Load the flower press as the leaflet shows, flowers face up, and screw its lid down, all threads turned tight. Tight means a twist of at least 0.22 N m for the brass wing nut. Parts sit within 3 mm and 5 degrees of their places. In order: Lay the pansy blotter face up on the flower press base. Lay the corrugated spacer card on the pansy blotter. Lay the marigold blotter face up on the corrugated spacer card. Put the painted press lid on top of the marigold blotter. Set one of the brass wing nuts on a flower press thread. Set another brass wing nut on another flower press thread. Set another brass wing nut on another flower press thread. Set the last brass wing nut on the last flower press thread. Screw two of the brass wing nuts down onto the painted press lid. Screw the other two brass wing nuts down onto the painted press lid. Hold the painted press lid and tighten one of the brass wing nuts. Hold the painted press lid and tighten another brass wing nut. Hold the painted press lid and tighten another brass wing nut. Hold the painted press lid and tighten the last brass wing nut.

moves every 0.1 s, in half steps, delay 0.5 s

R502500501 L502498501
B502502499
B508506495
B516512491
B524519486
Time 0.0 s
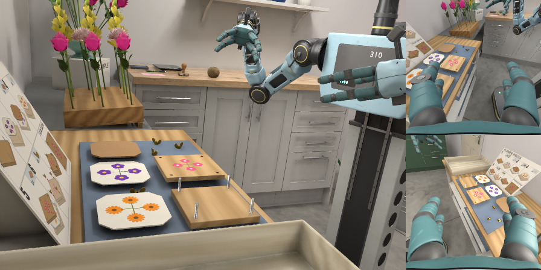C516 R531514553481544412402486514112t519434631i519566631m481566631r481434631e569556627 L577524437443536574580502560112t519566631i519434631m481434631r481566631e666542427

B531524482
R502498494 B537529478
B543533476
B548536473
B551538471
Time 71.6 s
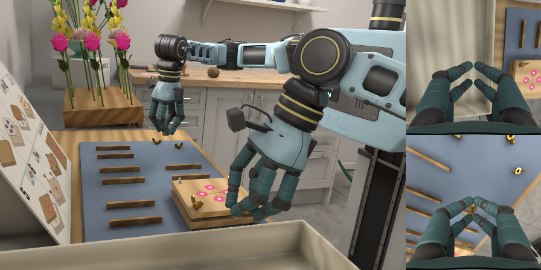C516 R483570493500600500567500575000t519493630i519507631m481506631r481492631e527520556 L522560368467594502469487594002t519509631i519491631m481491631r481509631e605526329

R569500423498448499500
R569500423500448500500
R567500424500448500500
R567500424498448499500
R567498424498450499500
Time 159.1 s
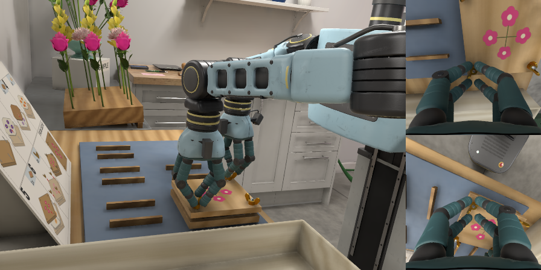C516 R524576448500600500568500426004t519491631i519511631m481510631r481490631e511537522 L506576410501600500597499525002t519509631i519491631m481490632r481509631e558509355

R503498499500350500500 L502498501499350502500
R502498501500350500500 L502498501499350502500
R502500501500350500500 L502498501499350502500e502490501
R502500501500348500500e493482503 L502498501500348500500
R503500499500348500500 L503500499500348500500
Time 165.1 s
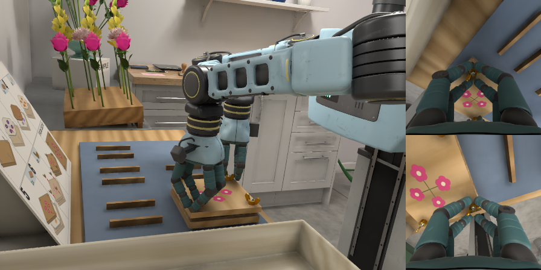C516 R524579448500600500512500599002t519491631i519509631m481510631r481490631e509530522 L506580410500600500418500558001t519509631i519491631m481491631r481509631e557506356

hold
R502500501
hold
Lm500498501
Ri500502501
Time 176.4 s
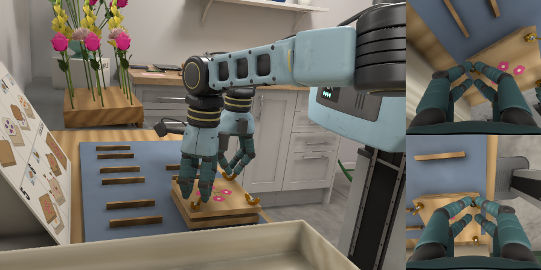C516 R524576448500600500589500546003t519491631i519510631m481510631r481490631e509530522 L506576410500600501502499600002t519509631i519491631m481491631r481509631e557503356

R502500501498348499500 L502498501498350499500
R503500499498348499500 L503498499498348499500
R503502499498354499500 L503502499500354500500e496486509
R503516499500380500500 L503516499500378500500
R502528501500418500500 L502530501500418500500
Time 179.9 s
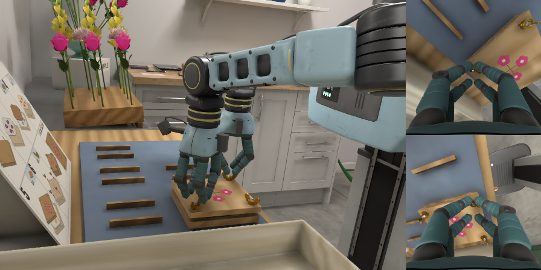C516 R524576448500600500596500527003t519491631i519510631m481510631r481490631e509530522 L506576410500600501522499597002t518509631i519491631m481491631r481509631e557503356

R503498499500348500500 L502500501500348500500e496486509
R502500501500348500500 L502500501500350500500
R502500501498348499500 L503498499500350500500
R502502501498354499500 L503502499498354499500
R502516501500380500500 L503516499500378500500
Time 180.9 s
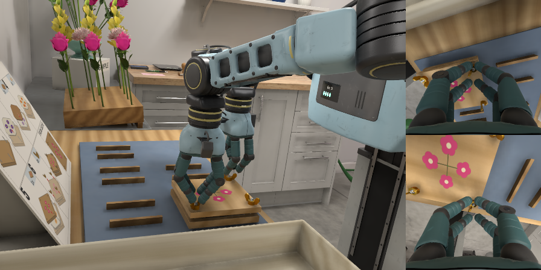C516 R524576448500600500432500573003t519491631i519509631m481510631r481491631e508525522 L506577410499600500403499475002t518509631i519491631m481491631r481509631e557498358

R502502501500638500500 L502500501500642500500
R502502501500640500500e503510499 L502500501500646500500
R503500499500642500500i500501501 L502500501500646500500
R503500499500642500500r500498501 L502500501500646500500
R502500501500642500500 L502500501500646500500t500501501
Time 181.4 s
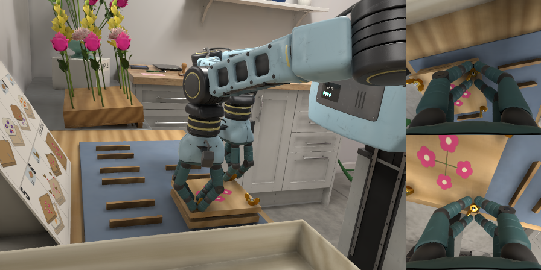C516 R524580448500600500458500591002t519491631i519509631m481510631r481491631e509528522 L506580410500600500400500508001t519509631i519491631m481491631r481509631e557500358

R502500501502634501500i500501500 L502500501500640500500t500502501m500500499
R502500501502598501500 L502500501500602500500
R503500499500558500500i500502500
Lt499503501m500499500
Ri500503501 L503500499500510500500t499504501
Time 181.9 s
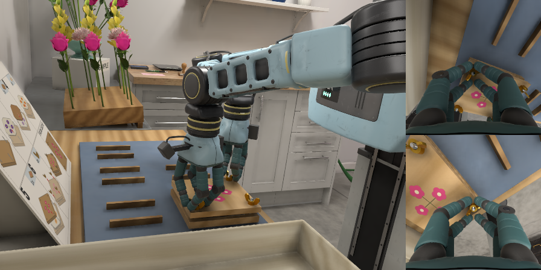C516 R524580448500600500551500586002t519491631i519509631m481510631r481491631e510530523 L506580410500600500453500588001t519508631i519491631m481491631r481509631e557503357

Rr500498501
hold
Rr500497501 Lm500498501
Ri500504501 L502498501500500500500t499504502
Lm500497501
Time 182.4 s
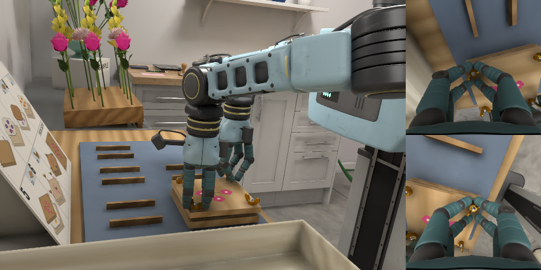C516 R524580448500600500583500556002t519491631i519509631m481510631r481491631e510532523 L506580410500600500496500600000t519508631i519491631m481492630r481509631e557504357

Lt498505502m500497501
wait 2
Ri500504502 Lm500497501
Rr500496501
R502500501502482501500 L503500502500482500500e497496505
R502500501502448501500 L503500499500450500500m500497502
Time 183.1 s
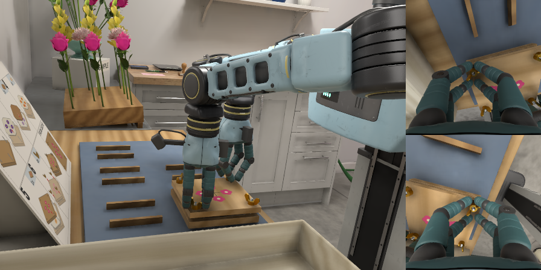C516 R524580448500600500583500556002t519491631i519509631m481510631r481491631e510532523 L506580410500600500496500600002t518509631i519491631m481492631r481509631e557504357

R502492501500436500500 L503488499500430500500
R502476501500450500500 L503466499500434500500
R507470497i500499499r500501500 L508458505503454502500t500513499i500489500m500491499r500510500
R515476491i500498499r500502500 L519466512513478506500t501509499
R518486487500474500500i500497499 L534482522523496508500t501505499
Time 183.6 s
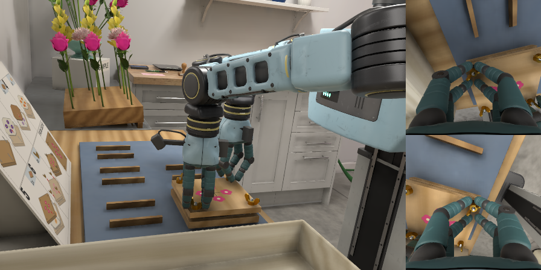C516 R524580448500600500577500564004t519491631i519511632m481510631r481490631e510532522 L506580410500600500487500599003t518510632i519491631m481490631r481509631e557503357

R515492488500434500500 L544492528532508513500
R509496494500396500500 L552496533536514514500t501498500m500499500
R504498498500372500500 L554496537540516516500r500501500e552516445
R502500501500362500500 L549502534535514513500e543522456
R502500501500358500500 L536514525527510510500e533520467
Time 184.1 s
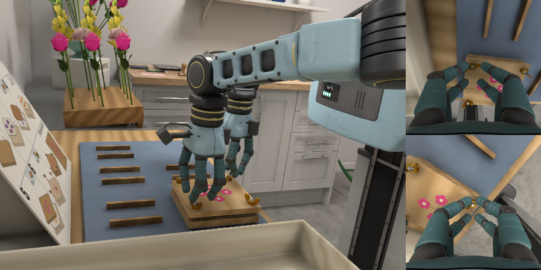C516 R526576447500600500559500581004t519491631i519511632m481510631r481489632e509530521 L508575412497600506458494591023t518521632i519482631m481481631r481518631e560501354

R502500501500356500500 L524526515e516524482
R502500501498356499500 L512534508
R502498501498356499500 L507536504
R502498501498358499500 L503532502
R502500501500358500500 L502524501
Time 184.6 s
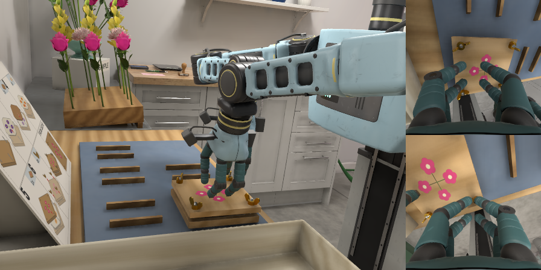C516 R527576446500600501481499598003t519491631i519510631m481510631r481490632e508527519 L517575419489595529468469590023t519519632i519480631m481480631r481519631e568504344

R502500501500356500500
R499500502500356500500 Lm500497501
R499500502500356500500 Li500496502m500495502
R499500502500356500500 Li500494503m500494503
R499500502498356499500 Li500493503m500493503
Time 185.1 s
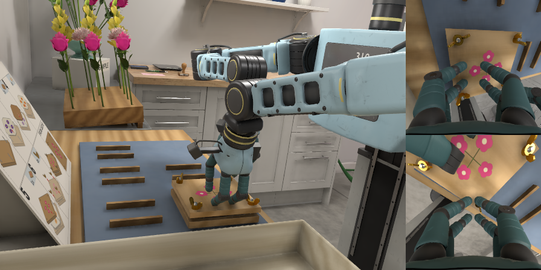C516 R527576446500600500408500538003t519491631i519510631m481510631r481490632e508525520 L518580419489594532469466589020t519519631i519483630m481483630r481519631e569507343

R499500502498380499500 Lm500492504
R499500502500422500500 Li500492504m500491504
R501498503500462500500 Li500491504m500490504
Li500490504m500490504
Lm500489504
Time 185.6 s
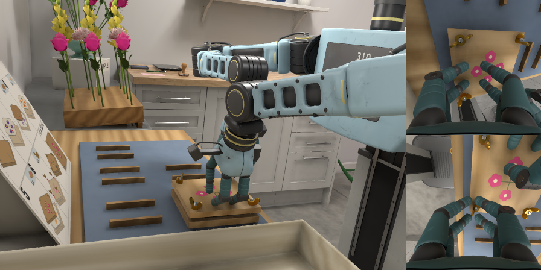C516 R527576446500600500418500443003t519491631i519510631m481510631r481490632e507523520 L518580419489594532469466589019t519519632i519484629m481485629r481519631e569507343

R499500502 Li500490504
Li500489504m500488504
Li500489503m500488503
Li500488503
Lm500487503
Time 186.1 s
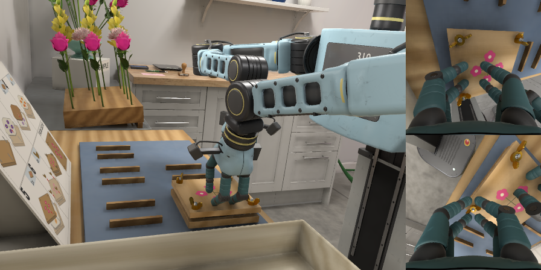C516 R527576446500600500441500419003t519491631i519510631m481510631r481490632e507522520 L518580419489594532469466589020t519519632i519483630m481483630r481519631e569507343

Li500488503m500487503
Li500488503m500487503
Li500487503m500486503
hold
Li500487503m500486503
R497500501 Li500487503m500486503
Lm500485503
Li500486503
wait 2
R491500506
R482504513 Li500486503m500485504
R484518511 Lm500484504
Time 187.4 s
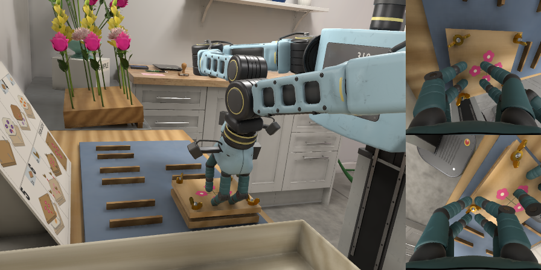C516 R527576446500600500441500419003t519491631i519510631m481510631r481490632e507522520 L518580419489594532469466589022t519519632i519481631m481482631r481519631e569507343

R488532507500508500500
R496528502500544500500
R499518502500586500500 Li500486503
R500506500500618500500e502508501
R500502500500634500500 Lm500484503
R500502500500640500500i500501500 Li500485503m500483503
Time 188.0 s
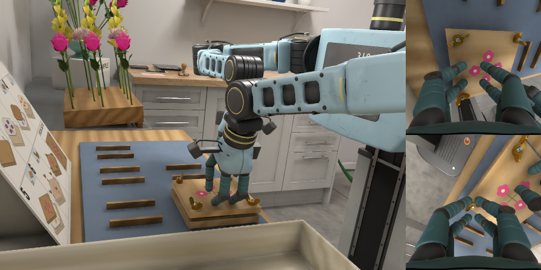C516 R524577448500600500441500419003t519491631i519510631m481510631r481490632e508523522 L518580419489594532470466589022t519519631i519481631m481481631r481519631e569507343

R500502500500642500500i500502500r500500499
R500500500500642500500
R500500500500644500500i500503501
R500500500500644500500
R498500499500644500500
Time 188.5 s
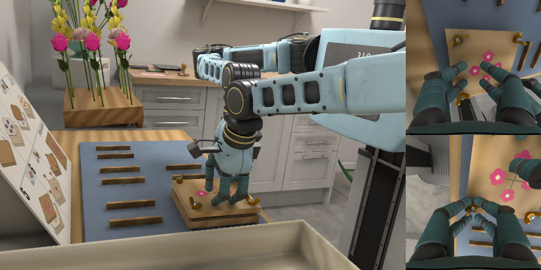C516 R524580448500600500404500471001t519491631i519508631m481510631r481490632e508525522 L518579419489594532470466589022t519519631i519481631m481481631r481519631e569507343

R498500499500644500500i500504502
R498500499500646500500i500505502r500499501
R499500497500646500500 Lm500483504
R498500499500646500500i500506502r500498501
R498500499501646498500i500506502r500497501
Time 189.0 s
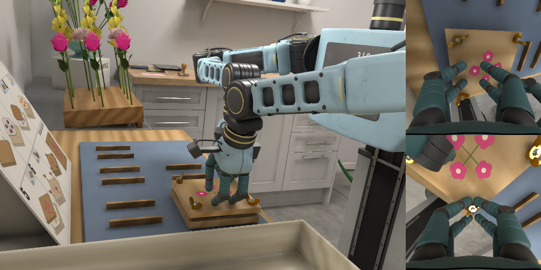C516 R524580448500600500417500555001t519491631i519508630m481510631r481491630e509528523 L518579420489594532470466589023t519519632i519481631m481481631r481519631e569507343

R498500499501638498500
R498500499501602498500i500507502r500496501
R498500499500562500500r500495502
Ri500507502r500494502
Ri500508503
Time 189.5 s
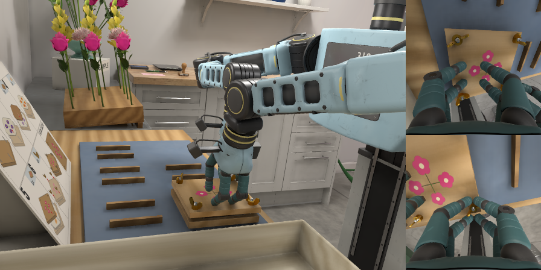C516 R524580448500600500500500600001t519491631i519508630m481510631r481492630e510531523 L518579420489594532470466589023t519519632i519480631m481481631r481519631e568507343

Rr500493502
Rr500492502
hold
Ri500508503r500491503 Lm500482504
R497500501500504500500i500509503r500490503 Li500485504
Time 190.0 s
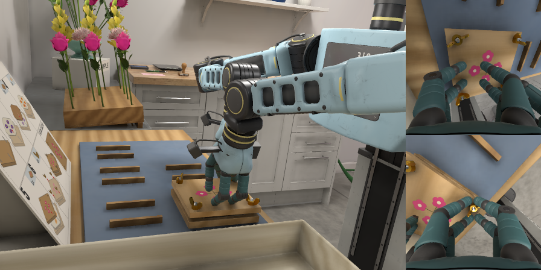C516 R524580448500600500558500581001t519491631i519508630m481510631r481493630e510534522 L518579420489594532470466589023t519519631i519480631m481481631r481519631e568507343

hold
R497500501500508500500r500490503 Lm500482503
R500502500500524500500i500510503r500489503e499496502
R500502500500540500500 Li500485503
R500502500500538500500r500488503
hold
Ri500511503r500487503
hold
Ri500512503r500486503
